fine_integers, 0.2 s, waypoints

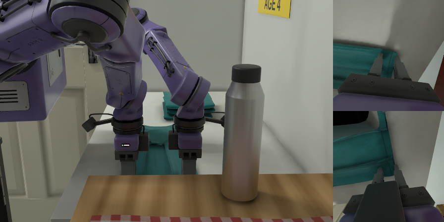R 301 -174 18, 0 0 -100, -11 -99 0, 32. L 436 -184 19, -1 0 -100, -11 -99 0, 32. Base. Camera 299 -948 425, 11 95 -30, 99 -12 0
30121,-17449,1849,-31358,1674,28,3152,43572,-18361,1911,-31350,1666,126,3229,0,0,0

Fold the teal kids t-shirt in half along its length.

30040,-17420,1579,-31358,1679,37,3150,43577,-18365,1739,-31348,1669,128,3228,-2,0,1
